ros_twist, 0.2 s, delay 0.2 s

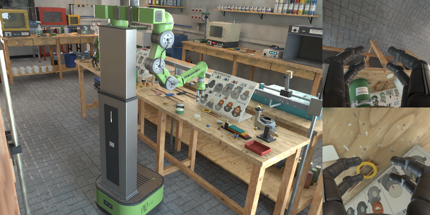R 442 -305 895, 5 -2 -100, 88 47 4, 50, tips 18 -33 133, 18 33 132, -18 33 132, -18 -34 133. L 214 609 1020, 10 29 -95, -8 95 29, 44, tips 18 30 146, 18 -30 146, -18 -30 147, -18 30 146. Base. Camera -1259 -1253 1574, 74 57 -37, 63 -78 5

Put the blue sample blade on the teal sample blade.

right_twist: {linear: {x: 0.019, y: 0.277, z: -0.001}, angular: {x: 0.02, y: -0.09, z: 0.61}}
right_gripper: {position: 0.050}
right_thumb: {thumb_x: 0.000, thumb_y: 0.000, thumb_z: 0.000}
right_index: {index_x: 0.000, index_y: 0.000, index_z: 0.000}
right_middle: {middle_x: 0.000, middle_y: 0.000, middle_z: 0.000}
right_ring: {ring_x: 0.000, ring_y: 0.000, ring_z: 0.000}
left_twist: {linear: {x: 0.000, y: 0.002, z: -0.001}, angular: {x: 0.00, y: 0.00, z: 0.00}}
left_gripper: {position: 0.044}
left_thumb: {thumb_x: 0.000, thumb_y: 0.000, thumb_z: 0.000}
left_index: {index_x: 0.000, index_y: 0.000, index_z: 0.000}
left_middle: {middle_x: 0.000, middle_y: 0.000, middle_z: 0.000}
left_ring: {ring_x: 0.000, ring_y: 0.000, ring_z: 0.000}
cmd_vel: {linear: {x: 0.000, y: 0.000}, angular: {z: 0.00}}
